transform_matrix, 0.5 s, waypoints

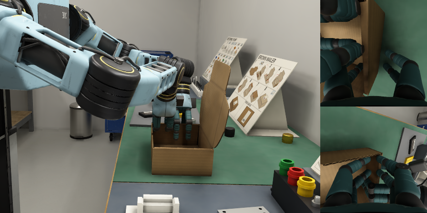R 382 139 75, -10 58 -81, -16 79 59, 11, tips 18 -14 131, 19 13 131, -19 14 131, -19 -14 131. L 442 168 31, 6 -36 -93, -16 92 -37, 46, tips 18 32 131, 19 -31 131, -19 -30 131, -19 31 131. Base. Camera 458 -860 357, -8 97 -22, 99 9 4
right matrix: -0.983 -0.156 -0.102 0.382 -0.186 0.790 0.584 0.139 -0.010 0.592 -0.806 0.075; gripper: 0.011; thumb: 0.018 -0.014 0.131; index: 0.019 0.013 0.131; middle: -0.019 0.014 0.131; ring: -0.019 -0.014 0.131
left matrix: -0.986 -0.156 0.064 0.442 -0.169 0.918 -0.360 0.168 -0.002 -0.365 -0.931 0.031; gripper: 0.046; thumb: 0.018 0.032 0.131; index: 0.019 -0.031 0.131; middle: -0.019 -0.030 0.131; ring: -0.019 0.031 0.131
base: 0.000 0.000 0.000

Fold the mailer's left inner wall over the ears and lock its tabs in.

right matrix: -0.982 -0.156 -0.107 0.381 -0.189 0.812 0.552 0.143 0.001 0.562 -0.827 0.097; gripper: 0.010; middle: -0.019 0.006 0.129
left matrix: -0.986 -0.157 0.062 0.444 -0.169 0.918 -0.360 0.168 -0.001 -0.365 -0.931 0.030; gripper: 0.047; middle: -0.019 -0.030 0.130
